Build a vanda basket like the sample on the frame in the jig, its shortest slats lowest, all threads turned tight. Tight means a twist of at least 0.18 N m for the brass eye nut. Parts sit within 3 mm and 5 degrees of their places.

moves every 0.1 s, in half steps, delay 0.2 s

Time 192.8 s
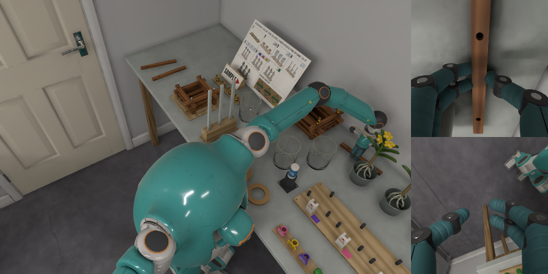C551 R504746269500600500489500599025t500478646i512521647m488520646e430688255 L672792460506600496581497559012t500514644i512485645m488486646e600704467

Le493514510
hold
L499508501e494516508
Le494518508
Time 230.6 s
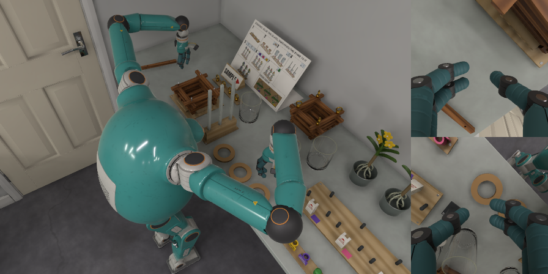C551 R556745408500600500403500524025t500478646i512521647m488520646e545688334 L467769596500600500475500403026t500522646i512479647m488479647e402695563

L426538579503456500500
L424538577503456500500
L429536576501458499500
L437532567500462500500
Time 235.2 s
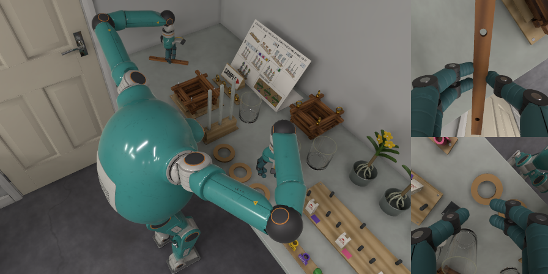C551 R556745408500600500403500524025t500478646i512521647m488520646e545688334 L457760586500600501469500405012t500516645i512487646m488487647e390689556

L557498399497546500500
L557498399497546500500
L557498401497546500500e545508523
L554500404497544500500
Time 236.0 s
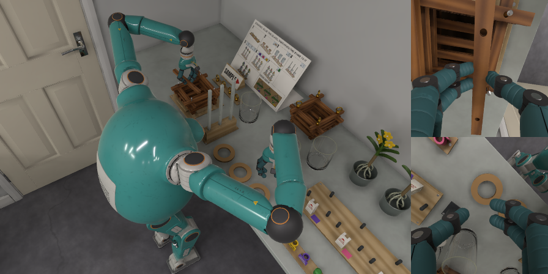C551 R557745408500600500403500524025t500478646i512521647m488520646e545688334 L479759545500600501418500442012t500516645i512487646m488487647e407692564

L507500487
hold
hold
hold
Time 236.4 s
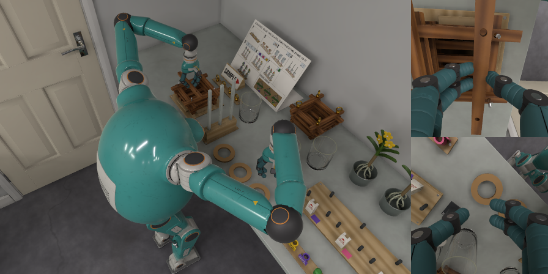C551 R556745408500600500403500524025t500478646i512521647m488520646e545688334 L481759542500600500415500448012t500516645i512487646m488487647e410693565

L493502499501500499500
L484506496
L477508494503500497500
L476510493501498496500
L480510494
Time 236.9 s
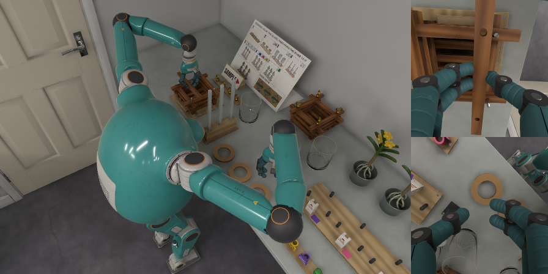C551 R557745408500600500403500524025t500478646i512521647m488520646e545688334 L479760541501600501415501448012t500516645i512487646m488487647e407692564

L486510497501500499500
L493508499501500499500
hold
L500506500
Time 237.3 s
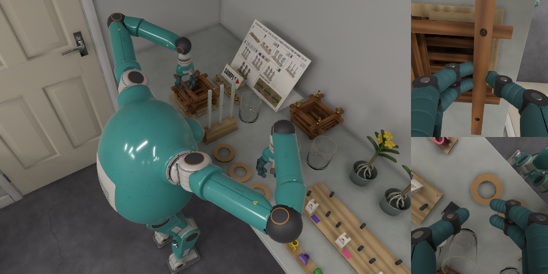C551 R556745408500600500403500524025t500478646i512521647m488520646e545688334 L475762540503600502415503447012t500516645i512487646m488487647e403692563

L500510500
L500514500
L500514500
L500514500
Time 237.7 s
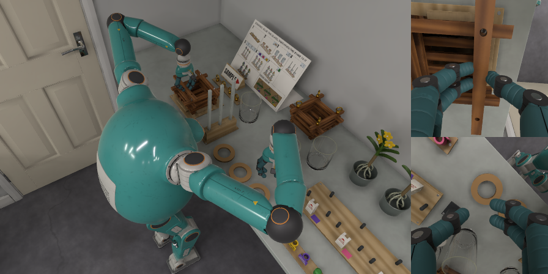C551 R556745408500600500403500524025t500478646i512521647m488520646e545688334 L475764540503600502415503447012t500516645i512487646m488487647e404692563

L499512499
L499508499
L500502500
hold
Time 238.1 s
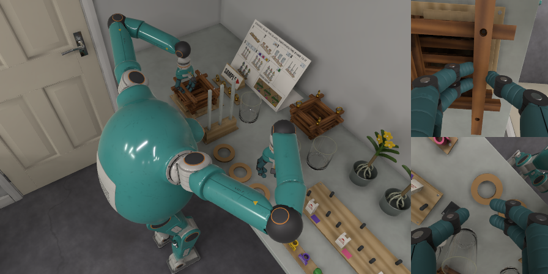C551 R556745408500600500403500524025t500478646i512521647m488520646e545688334 L475766540503600502415503447012t500516645i512487646m488487647e404693563

hold
L501504501
L500510500
L500514500
L500512500
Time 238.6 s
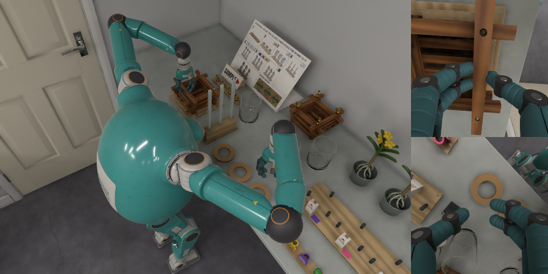C551 R556745408500600500403500524025t500478646i512521647m488520646e545688334 L475768540503600502415503447012t500516645i512487646m488487647e404694563

L500508500
hold
hold
hold
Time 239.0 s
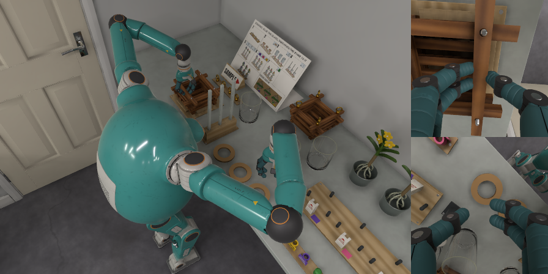C551 R556745408500600500403500524025t500478646i512521647m488520646e545688334 L475769540503600502415503447012t500516645i512487646m488487647e405694564

Lt500487494i500510496m500511495
Lt500501500i500501500m500501500
Lt500501500i500499500m500499500
Lt500502500i500497500m500497500
Lt500503500i500496500m500496500
Lt500504500i500494500m500494500
Lt500504500
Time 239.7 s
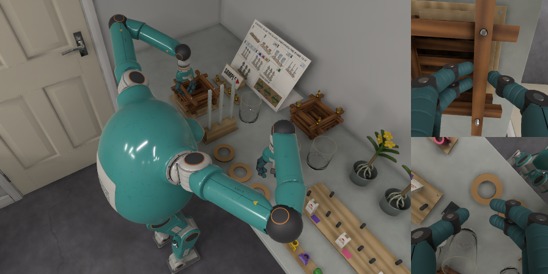C551 R556745408500600500403500524025t500478646i512521647m488520646e545688334 L475769540503600502415503447018t500519645i512484647m488484647e405694564

Lt500501500i500497500
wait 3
Lt500501500
hold
hold
L500494500
L500482500499500504500
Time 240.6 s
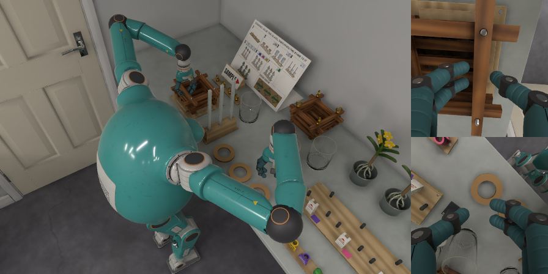C551 R556745408500600500403500524025t500478646i512521647m488520646e545688334 L475769540503600502415503447026t500522645i512479647m488479647e405694564

L500472500
L503466500497500503500
L510468504
L527478510499500501500
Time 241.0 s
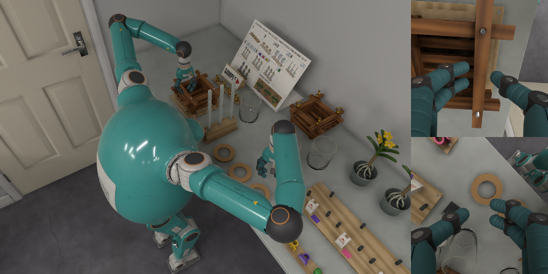C551 R557745408500600500403500524025t500478646i512521647m488520646e545688334 L475764540501600501415501447026t500522645i512479647m488479647e405693563

L552486519e552504513
L575488527
L590488535
L599490537
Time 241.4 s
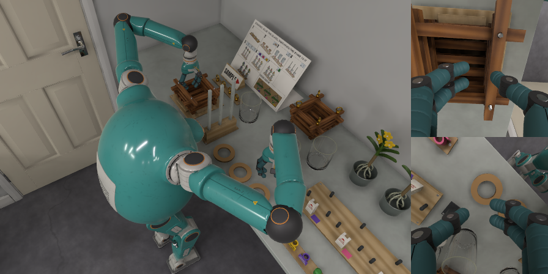C551 R556745408500600500403500524025t500478646i512521647m488520646e545688334 L488760545500600500415500447026t500522645i512479647m488479647e414694566

L604492540
L604492540
L603498539
L603504539503502500500e596512487
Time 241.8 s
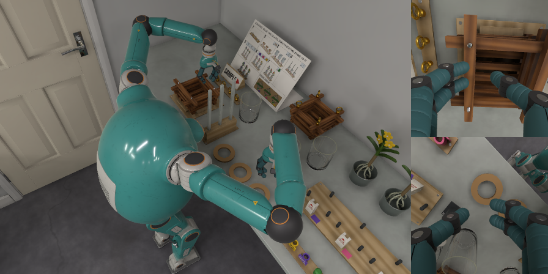C551 R556745408501600500403501524025t500478646i512521647m488520646e545688334 L507758552500600499415500447026t500522645i512479647m488479647e434698567

L596524537e589516482
L585552532
L561572524
L535578516
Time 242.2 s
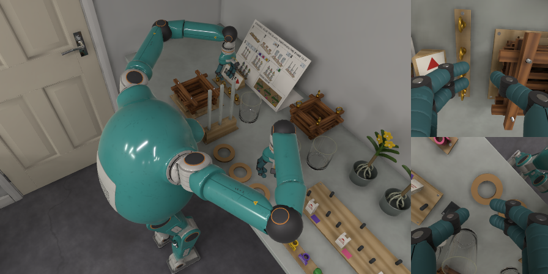C551 R557745408500600500403501524025t500478646i512521647m488520646e545688334 L528763560499600500415499448026t500522645i512479647m488479647e454703564

L514568509
L503548503
L500526500
hold
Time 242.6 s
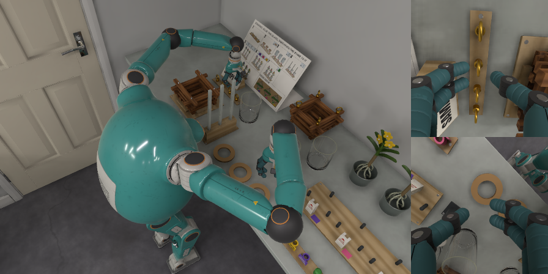C551 R556745408500600500403500524025t500478646i512521647m488520646e545688334 L533777562500600500415500448026t500522645i512479647m488479647e459711562

hold
hold
L494506506500502500500i500501500m500501500
L491514511499504501500t500497499i500503499m500504499
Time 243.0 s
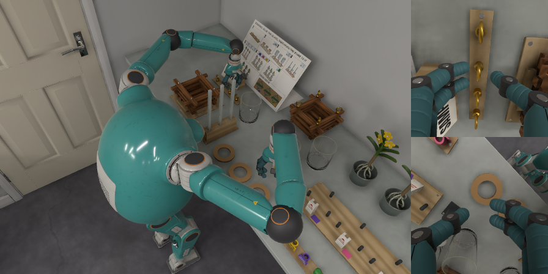C551 R556745408500600500403500524025t500478646i512521647m488520646e545688334 L533778562500600500415500448026t500522645i512479647m488479647e459711562

L491528511t500498500i500501500m500502500
L496538507499502499500t500496499i500503499m500504499
L499540504t500500501i500500501m500499500
L499532501m500499500
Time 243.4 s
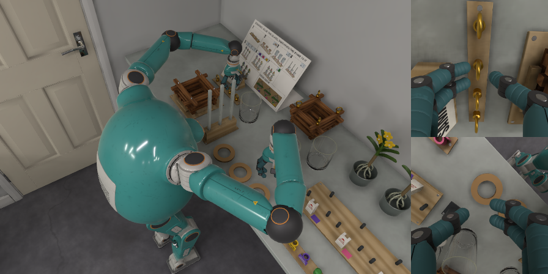C551 R556745408500600500403500524025t500478646i512521647m488520646e545688334 L532783564500600499414500449022t500520645i512481646m488481647e458714563

L500524500i500499500
L500516500
hold
hold
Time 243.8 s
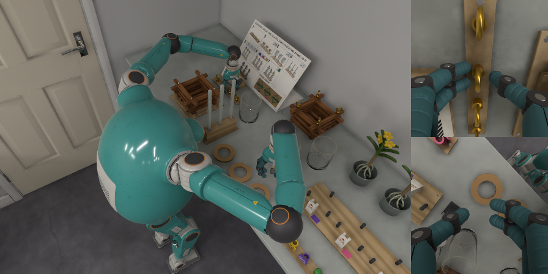C551 R556745408500600500403500524025t500478646i512521647m488520646e545688334 L532789564500600499414500449023t500521646i512481647m488481646e459717563

hold
L501504499t500494500i500504500m500505500
L501508496
Lt500494500i500504500m500505500
L500502500t500494500i500504500m500505500
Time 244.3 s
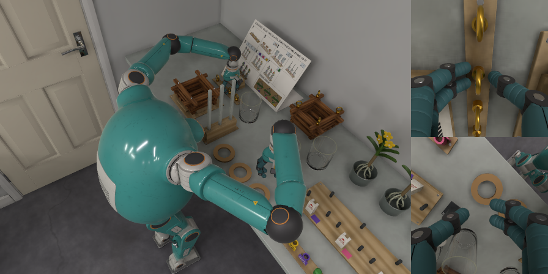C551 R556745408500600500403500524025t500478646i512521647m488520646e545688334 L532790564500600499414500449016t500517646i512483646m488484647e459717563

Lt500494500i500504500m500505500
Lt500499499i500504500m500502500
Lt500500499i500505500m500500499
Li500502500
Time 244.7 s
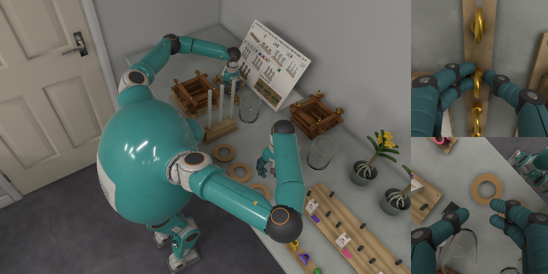C551 R556745408500600500403500524025t500478646i512521647m488520646e545688334 L532790564500600499414500449010t500513646i512487647m488487647e459717562

Lt500494498m500504499
Lt500491498i500500499m500505499
Lt500493498m500504499
Li500501499m500504499
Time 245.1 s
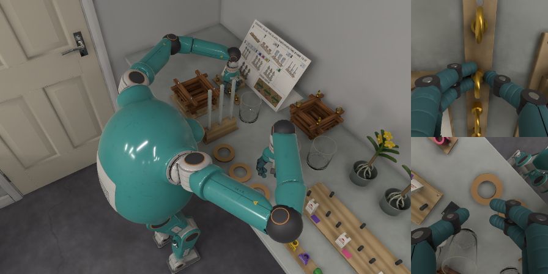C551 R556745408500600500403500524025t500478646i512521647m488520646e545688334 L532790564500600499414500449008t500512646i512488647m488487647e459717563

L501498501i500503499m500505499
L501488501
L501472501t500494498m500506498
L500452500
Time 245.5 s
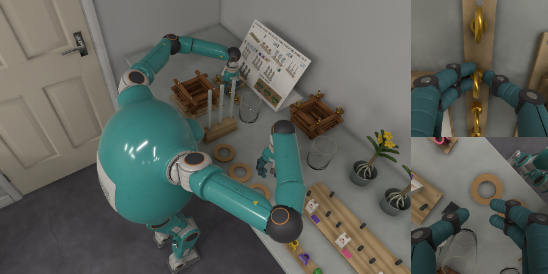C551 R556745408500600500403500524025t500478646i512521647m488520646e545688334 L532789564500600499414500450008t500512646i512488646m488487647e459717563

L499440501501498501500i500503499
L494448508501490501500
L490464518500480500500
L483480528500468500500
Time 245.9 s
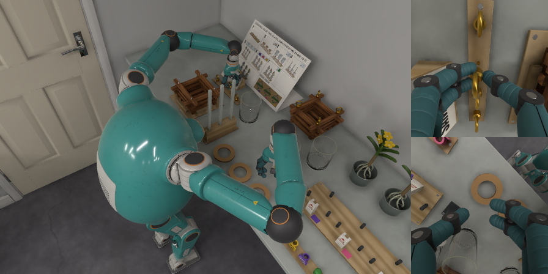C551 R556745408500600500403500524025t500478646i512521647m488520646e545688334 L532778565500600500415500447007t500512646i512488646m488487647e457711563

L479484538500458500500
L473488546500448500500t500494497
L467492555500440500500m500507497
L463492559500434500500
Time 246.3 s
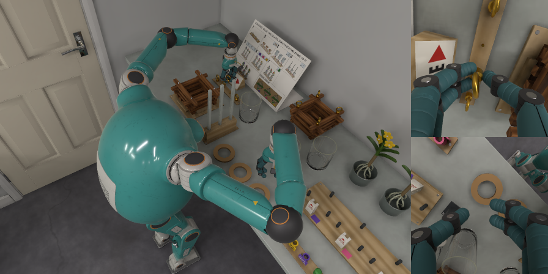C551 R556745408500600500403500524025t500478646i512521647m488520646e545688334 L527774573500600500435500424007t500512646i512488646m488487647e453709565

L460492562500430500500i500504498e473486507
L460492562500430500500t500493498
L461492563501430501500
L461492563501428501500i500503499
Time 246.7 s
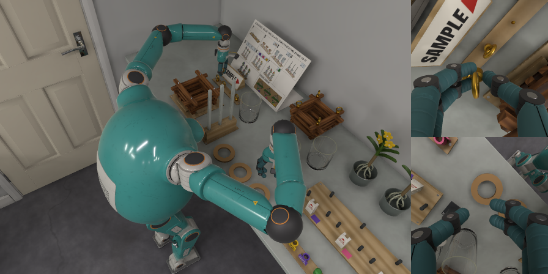C551 R556745408500600500403501524025t500478646i512521647m488520646e545688334 L519773586500600500481500402007t500512645i512489646m488488647e447707566

L463492562503428500500
L463492562501430499500
L461492561500430500500
L461492552501430501500
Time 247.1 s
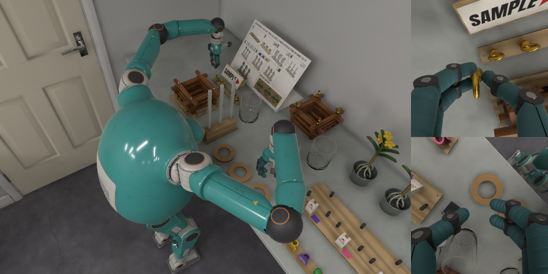C551 R556745408500600500403500524025t500478646i512521647m488520646e545688334 L511771600500600500534500406007t500512646i512488646m488487647e444707567

L464492544501430501500
L464492538503428500500
L464490532501428499500
L467490524501430499500
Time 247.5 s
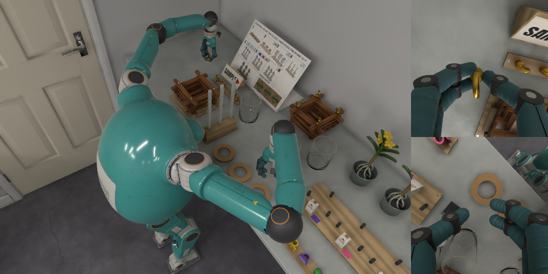C551 R557745408500600500403500524025t500478646i512521647m488520646e545688334 L503769610500600500578500437007t500512646i512488646m488487647e442707567

L469492517500428500500
L469492508501428501500
L469492503501428501500
L469490494500430500500
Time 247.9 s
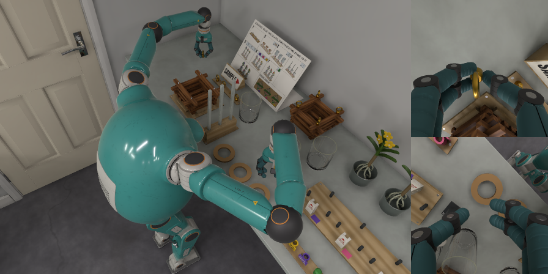C551 R557745408500600500403500524025t500478646i512521647m488520646e545688334 L496768614500600500599500486007t500512646i512488646m488487647e437705568

L470492487500430500500e463478500
L470492479500428500500
L472490472500428500500
L473490464500428500500
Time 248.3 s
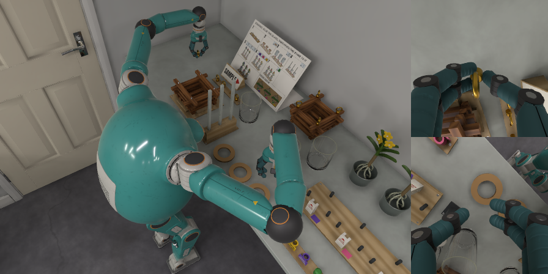C551 R556745408500600500403500524025t500478646i512521647m488520646e545688334 L489766611500600500592500538007t500512646i512488646m488487647e429701568

L475492457500428500500
L475492449500428500500
L475490443500428500500
L478490438500428500500
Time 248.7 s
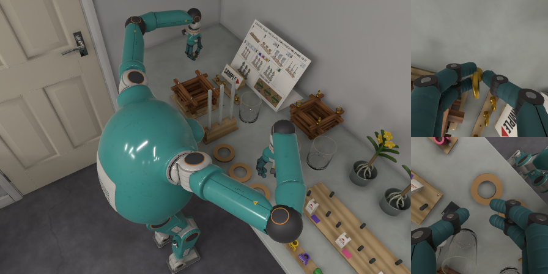C551 R556745408500600500403500524025t500478646i512521647m488520646e545688334 L483764602500600500560500580007t500512646i512488646m488487647e418698567

L478490432500428500500
L476490431499428499500
L476490431499428499500
L476492431499426501500
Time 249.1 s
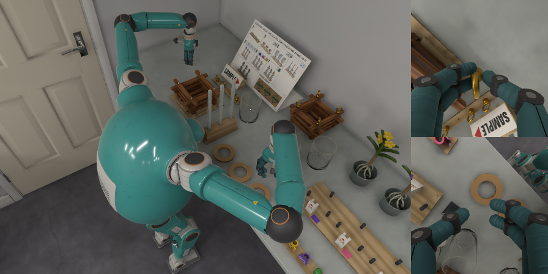C551 R557745408500600500403500524025t500478646i512521647m488520646e545688334 L478762588500600501510499599007t500512646i512488646m488487647e408694564

L478492432499428501500
L478492432499428499500
L479490433499430499500
L481492440500438500500
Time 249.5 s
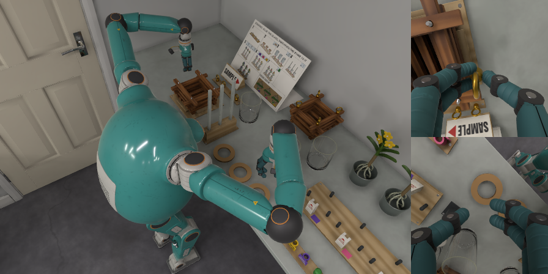C551 R557745408500600500403500524025t500478646i512521647m488520646e545688334 L473760572500600500457500591007t500512646i512488646m488487647e400691561

L483494446500444500500
L486494457499456501500
L490496467497466500500
L493498479499476499500
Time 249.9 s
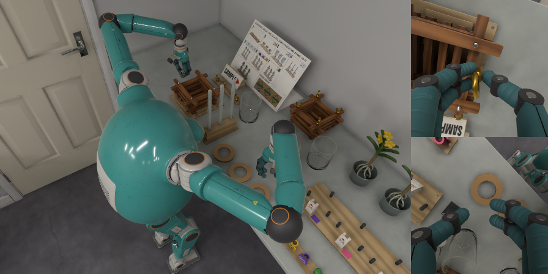C551 R556745408500600500403500524025t500478646i512521647m488520646e545688334 L469759561500600501425499566007t500512646i512488646m488487647e395689559

L496498487500486500500
L497498494499494501500
hold
hold
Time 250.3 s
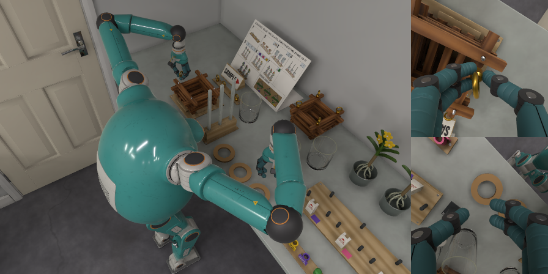C551 R556745408500600500403500524025t500478646i512521647m488520646e545688334 L468758557500600500417500556007t500512646i512488646m488487647e394689558

L492508497
L484514496
L483520497
L486522497
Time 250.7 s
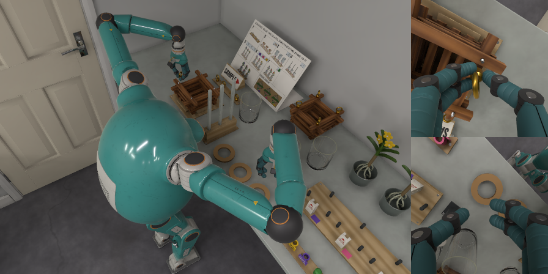C551 R557745408500600500403500524025t500478646i512521647m488520646e545688334 L466760557500600499417500556007t500512646i512488646m488487647e393689557

L493518499501500499500
L499510499
L501506499
hold
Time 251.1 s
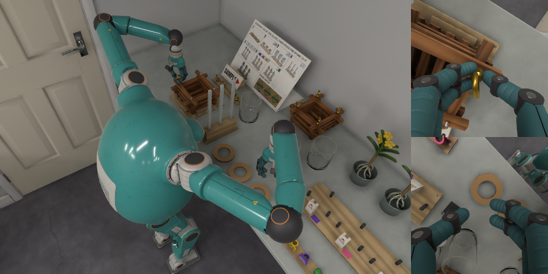C551 R556745408500600500403500524025t500478646i512521647m488520646e545688334 L464764557500600500417500556007t500512646i512488646m488487647e391689557

L501502501
L500502503
L499504501
L496504501
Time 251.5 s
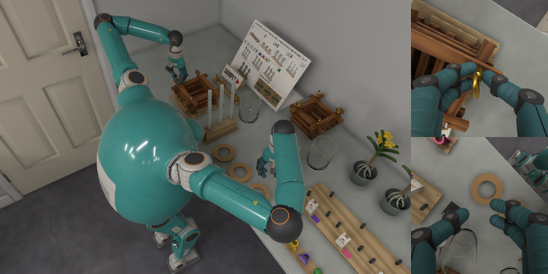C551 R556745408500600500403500524025t500478646i512521647m488520646e545688334 L464764557500600500417500556006t500511646i512488646m488487647e392689557

L499502499
L500502497
hold
L503502500
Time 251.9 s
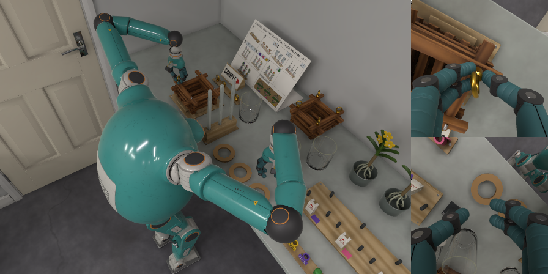C551 R557745408500600500403500524025t500478646i512521647m488520646e545688334 L464765557500600500417500556006t500511646i512488646m488488646e392689557

L503502500
L501502501
L500504503
L499504501
hold
L500504500
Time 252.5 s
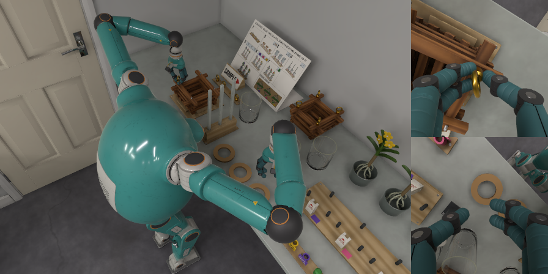C551 R556745408500600500403500524025t500478646i512521647m488520646e545688334 L464765557500600500417500556006t500511646i512488646m488489646e392689557

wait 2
L500502500500522500500
L501502501499550501500i500505498m500504499
L501502501499580501500
L503502500500602500500
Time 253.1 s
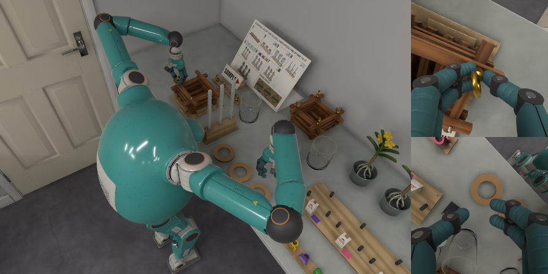C551 R556745408500600500403500524025t500478646i512521647m488520646e545688334 L464765557500600500428500570006t500511646i512488646m488489646e392689557

L503502500500612500500
L503502500500612500500
L503502497500612500500
L503502497500614500500
